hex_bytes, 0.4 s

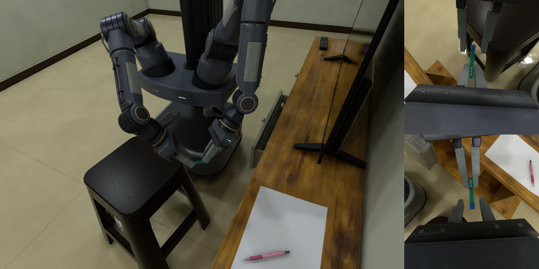R -82 590 507, 62 78 -5, 23 -24 -94, 34. L -30 593 517, -58 75 -32, -22 23 95, 10. Camera 699, -5 69 73, 100 7 0

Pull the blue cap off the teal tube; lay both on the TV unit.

8027FD805800800800FDB800800800800800800FF2
